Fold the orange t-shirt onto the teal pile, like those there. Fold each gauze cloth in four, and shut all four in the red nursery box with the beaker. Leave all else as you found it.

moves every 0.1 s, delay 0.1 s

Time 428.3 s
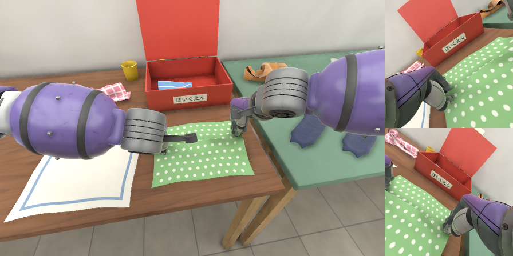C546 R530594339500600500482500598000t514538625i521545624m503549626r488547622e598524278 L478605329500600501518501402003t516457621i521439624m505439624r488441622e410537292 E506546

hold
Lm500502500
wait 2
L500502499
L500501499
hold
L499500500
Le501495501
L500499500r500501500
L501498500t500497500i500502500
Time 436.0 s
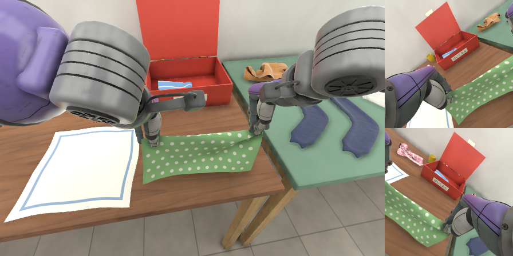C546 R534572320501600494482506598000t514538625i521545624m503549626r488547622e607512267 L480572310501600494518494402000t516456622i521441625m505443624r488445622e408518290 E506546

R499513507496500500500e493502508 L499513507496500499500
R499513508495500499500e492500509 L498513508495500499500
R498512509495500499500 L498513509495500499500
R498512509496500499500 L498511509496500499500
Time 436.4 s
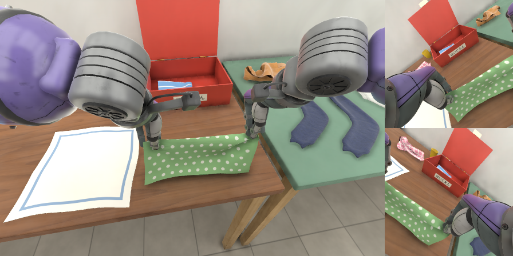C546 R533577322502599487482513597000t514538625i521545624m503549626r488547622e604513270 L479577312502599487518487403000t516456622i521441625m505443624r488445622e407522290 E506546

R499512509496500499500 L499511510496500499500e498502499
R498511509495500499500 L499511510496500499500
R498510510496500499500 L498511510496500499500
R498511511496500499500 L498511510495500499500
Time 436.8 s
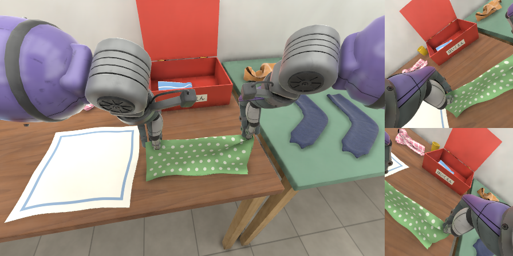C546 R532582326504598481482519596000t514538625i521545624m503549626r488547622e600515274 L479582316504598482518481403000t516456622i521441625m505443624r488445622e406524290 E506546

R498510511496500500500 L498509511495500499500
R498510511496500500500 L498509511496500499500
R498510511496500499500 L498510511496500499500
R498509511496500499500 L498510511496500499500
